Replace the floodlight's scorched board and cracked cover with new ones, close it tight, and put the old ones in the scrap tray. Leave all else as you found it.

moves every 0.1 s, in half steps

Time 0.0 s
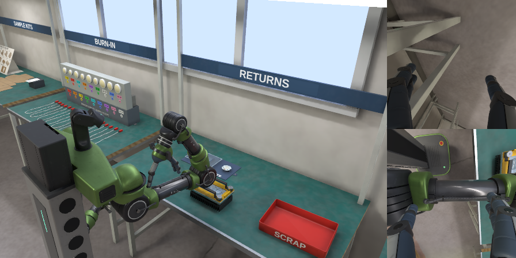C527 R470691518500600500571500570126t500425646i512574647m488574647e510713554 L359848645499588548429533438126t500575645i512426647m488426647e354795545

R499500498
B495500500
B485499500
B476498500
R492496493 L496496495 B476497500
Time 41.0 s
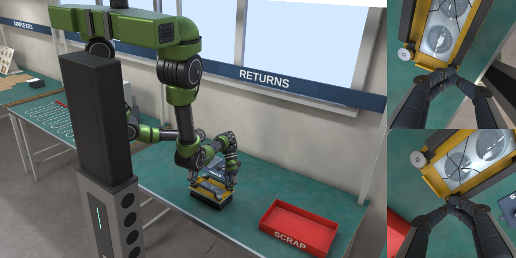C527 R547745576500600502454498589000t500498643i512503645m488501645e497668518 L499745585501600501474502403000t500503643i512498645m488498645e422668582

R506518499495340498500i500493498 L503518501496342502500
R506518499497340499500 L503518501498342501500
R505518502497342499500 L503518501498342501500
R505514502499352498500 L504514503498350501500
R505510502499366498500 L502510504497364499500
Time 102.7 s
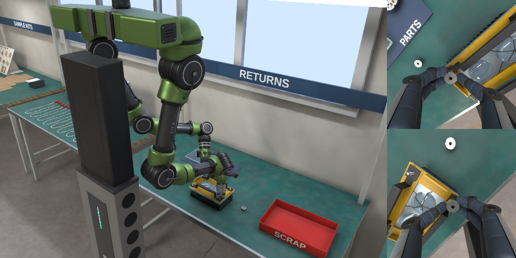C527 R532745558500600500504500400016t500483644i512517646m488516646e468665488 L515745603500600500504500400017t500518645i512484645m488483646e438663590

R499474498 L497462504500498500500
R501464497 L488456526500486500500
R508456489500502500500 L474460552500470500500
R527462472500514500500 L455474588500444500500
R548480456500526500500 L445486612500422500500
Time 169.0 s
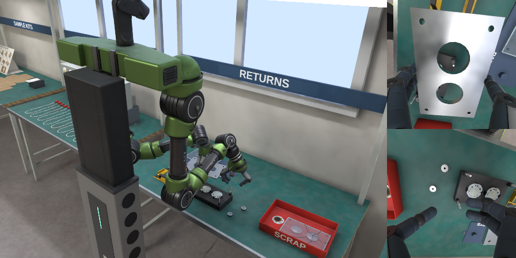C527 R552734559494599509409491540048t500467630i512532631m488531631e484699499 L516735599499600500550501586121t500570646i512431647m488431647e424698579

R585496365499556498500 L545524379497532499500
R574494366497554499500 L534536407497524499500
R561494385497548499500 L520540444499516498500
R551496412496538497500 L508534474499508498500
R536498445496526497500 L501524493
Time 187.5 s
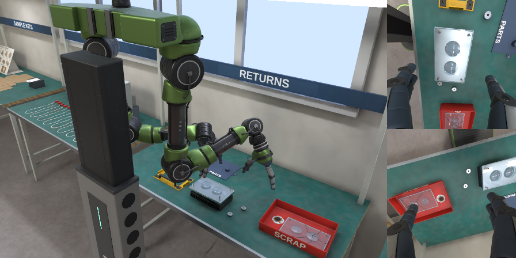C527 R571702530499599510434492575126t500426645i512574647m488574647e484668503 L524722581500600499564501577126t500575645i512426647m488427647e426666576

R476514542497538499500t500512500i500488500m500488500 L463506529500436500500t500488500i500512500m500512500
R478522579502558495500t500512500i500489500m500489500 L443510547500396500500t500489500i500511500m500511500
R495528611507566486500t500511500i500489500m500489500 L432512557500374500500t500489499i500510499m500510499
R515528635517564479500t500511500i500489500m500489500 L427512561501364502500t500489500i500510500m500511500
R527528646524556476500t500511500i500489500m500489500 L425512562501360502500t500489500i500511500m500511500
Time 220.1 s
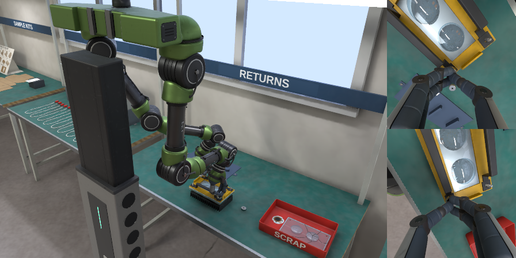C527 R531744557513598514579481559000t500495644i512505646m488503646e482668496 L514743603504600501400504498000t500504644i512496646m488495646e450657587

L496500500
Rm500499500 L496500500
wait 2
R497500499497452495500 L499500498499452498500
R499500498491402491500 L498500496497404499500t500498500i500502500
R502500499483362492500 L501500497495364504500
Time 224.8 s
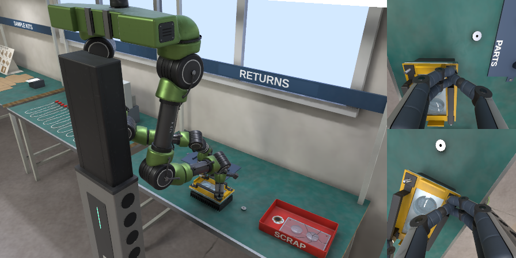C527 R532745558500600499479499402000t500497643i512503645m488501645e468664487 L515745603500600499575500566000t500502643i512497645m488496645e421667580

R499498503503526501500 L498500501502526499500
R499494503503464501500 L498496501501464502500
R498492501501416502500 L496494502501414502500
R496492502501382502500 L496494502501382502500
R496494502501360502500 L496494502502362499500
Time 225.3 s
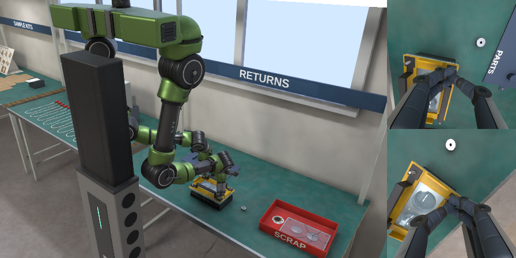C527 R532744558500600499515499401000t500497643i512503645m488502646e469664488 L515744603499600499547501588000t500502644i512497646m488496645e422667579

R496498500503348501500 L496496502502350499500
R496498500501344502500 L496498502503344501500
R495500498501344502500 L497498499501344502500
R496500497499344498500t500499501i500500501m500499500 L497498499501344502500t500496498i500504498m500502499
R495500494502346490500t500498501i500501501m500501500 L496498497501344502500t500500501i500501500m500499500
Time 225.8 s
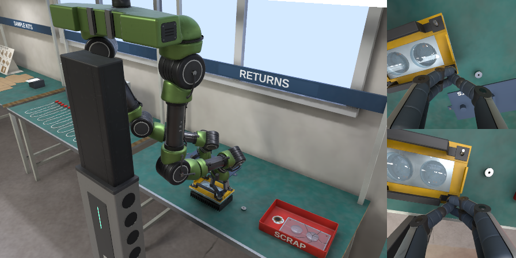C527 R532744558502600501595498469000t500496644i512504646m488502646e481668499 L515744604501600500442501582000t500502644i512497646m488496645e440662581

R492498493507348481500 L494498496499344503500t500501500
R489498492508350474500 L492498497498344496500i500501500
R492500493509350472500 L492498497497346493500
R495500494503348474500 L492498497497346495500i500501499
R497500495493346481500 L496498497496348500500
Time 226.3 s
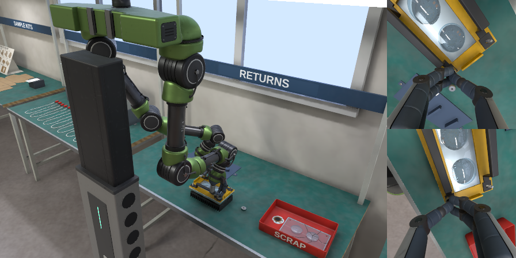C527 R531744557512598515570481569000t500495644i512504646m488503646e482668497 L514744603505600501401505485000t500504644i512496646m488495645e450657587

R502498499482346491500 L499498498495348504500
R504498503472348498500 L502500499494346507500m500501500
R505498506467350505500 L502500499494346507500
R503498505468352506500 L499500498495344503500
R502498504475350503500 L499498498498344501500
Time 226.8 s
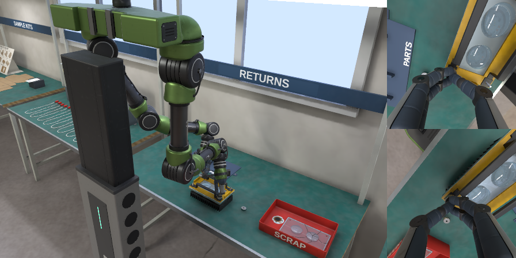C527 R532744558501600504471497596000t500495644i512504646m488503646e486668499 L515744603500600501468501405000t500504644i512496646m488495646e445659591

R500498500487348500500 L496498497499344498500
R499498498495344498500 L498498496499344498500
R499498498499358498500 L498498496499360498500
R499498498499402498500 L499498498499404498500
L500498500499450498500
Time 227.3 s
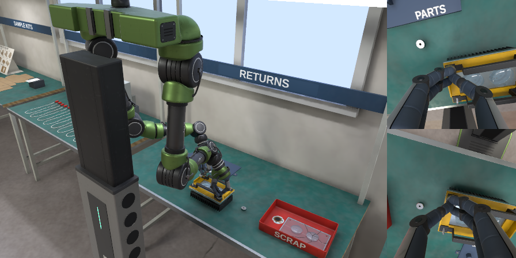C527 R532743558500600499405500532000t500495644i512504646m488503646e482666488 L515743602499600500558500419000t500504644i512496646m488495646e428665586

hold
hold
hold
R497500499503452501500 L497500499502452499500
R497500499503404501500 L497502499502404499500
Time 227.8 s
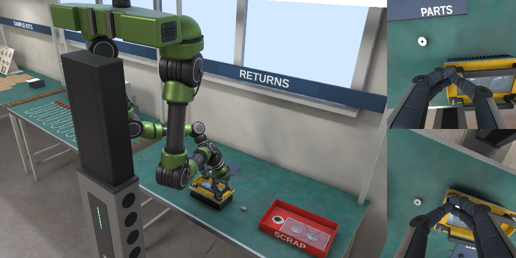C527 R533744558499600499402499518000t500495644i512504646m488503646e481666486 L515744603499600500571500429000t500504644i512496646m488495646e426666586

R497504499502374499500 L497506499502376499500
R497508499502376499500 L499508498501376497500
R498512501502404499500 L502510499501406497500i500501500
R501512502502470499500 L502512499499470498500i500501500
R503514501502538499500t500502499i500497499m500498499 L500514500500538500500t500497499i500502499m500503499
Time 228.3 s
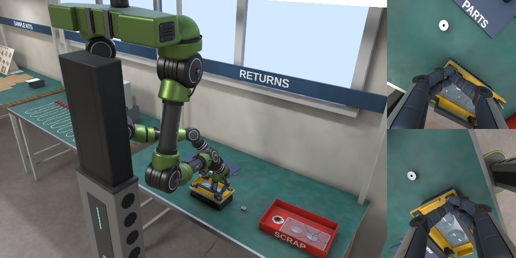C527 R532745558500600500410500456000t500495644i512504646m488503646e474663480 L515745603500600500599500484000t500504644i512496646m488495646e418668581

R502518499502590499500t500506497i500494498m500495498 L499518498500590500500t500493497i500505498m500506498
R502518499500624500500t500507496i500494497m500493497 L499520498500624500500t500492496i500507497m500506497
R504520498500644500500t500507497i500495498 L498520496498644501500m500506498
R504518498498654501500 L498520496498654501500
R503518496498658501500t500504500i500498500m500495500 L498520496496658502500t500492497
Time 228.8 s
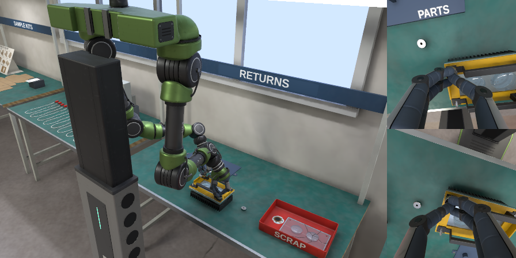C527 R532745558500600501409499542000t500496643i512502644m488502645e482666488 L515745603500600502550502413000t500502643i512497645m488496645e428665586

R503518496498660501500t500502500i500500501m500496500 L498520496496660502500
R499518494503658501500 L498520496497660504500
R498520492513656500500 L498518496497660504500
R495520489523654498500 L496518497499658503500
R492520488529654500500 L496518497500658500500
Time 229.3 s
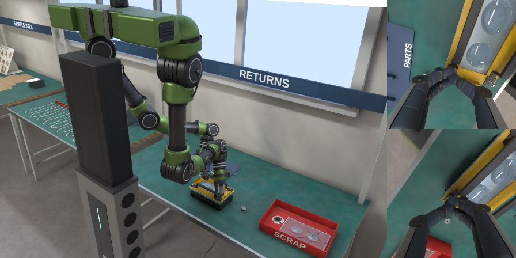C527 R532745558505599510496490599000t500496643i512502645m488501645e486668498 L514745603501600502444503417000t500502643i512497645m488497645e447658592

R491522491528654502500 L494518496503656496500
R490520494521656508500 L495520498501656497500
R490520498511656515500 L496520497501656502500
R493520503500656524500 L497518499500656509500
R496518506493654532500 L499518498500656513500
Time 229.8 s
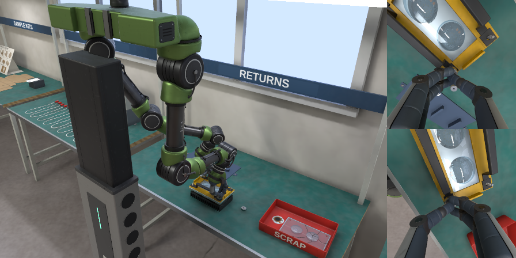C527 R532745557514598511586483547000t500497643i512504646m488502645e482668498 L515745604505600501401504512000t500502643i512497645m488497645e452656587

R499518507488652536500i500498499m500497500 L499520498501658513500
R499518507489652534500t500502500i500497499 L497520499500658509500
R499520507496654524500t500503499m500496499 L497520499500658504500
R496520506500656513500t500504499i500496499 L496520500500658504500
R496518506501658506500t500505498m500495498 L497520499501658502500
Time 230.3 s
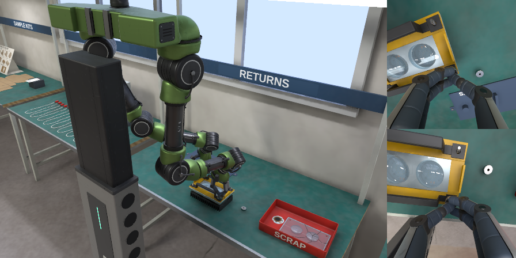C527 R532745558502600500584498445000t500497643i512503645m488502645e481668499 L515745604501600500466500594000t500502643i512497645m488497645e441662581

R496518506502658504500i500495498m500494498 L497520499501658502500
R498518505502658504500t500506497 L497520499501658502500
R500518504504652503500m500493498 L497518499501652502500
R500512504504634503500 L498514501501636502500
R500508504503618501500 L498510501501618502500
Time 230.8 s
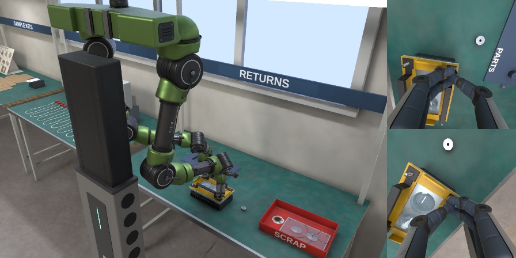C527 R532745558500600499494499400000t500498643i512504645m488503645e469664489 L515745603500600500565500576000t500502643i512497645m488497645e423667580

R500504504503588501500 L498504501501588502500
R500500504503526501500 L498500501500526500500
R500496504503464501500 L496496502500464500500
R497492504500414500500 L496494502500414500500i500506498m500504498
R496492502500382500500 L496494502500382500500i500507498m500505498
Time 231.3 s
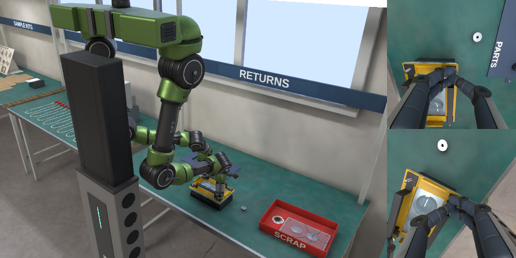C527 R532744558500600499496499400000t500497643i512503645m488502645e468664487 L515744604500600500563500578000t500502644i512497646m488496646e420668579

R496494500500360500500 L496494502500360500500i500507497
R496498500503348501500 L496496502502348499500t500493497i500507497
R497498499501344502500t500505498 L498498501502344499500t500494497i500506497m500505498
R497500499501344502500t500499501i500500501m500499500 L497498499501344502500
R496500495499344498500t500498501i500501501m500500501 L497500499501344502500t500497499i500503499m500502499
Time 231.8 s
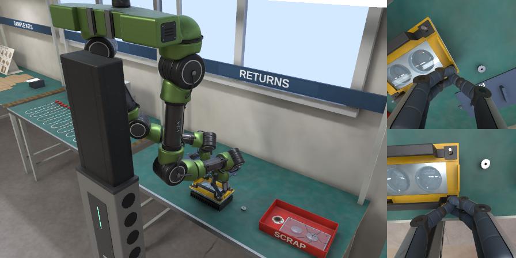C527 R532744558501600501586499449000t500496644i512504646m488503646e478667497 L515744604501600500462501592000t500502644i512497646m488496646e436663580

R493500494501346488500 L495498498499344503500t500500501i500501500m500499500
R492498493506348480500t500499500 L494498496498344501500t500501500i500500499
R491500491509350472500m500500499 L492498497498344496500t500501500i500500499m500499500
R491500491508348470500 L491498495497346493500
R494500492503348474500 L494498496497346493500t500500499i500501500m500501500
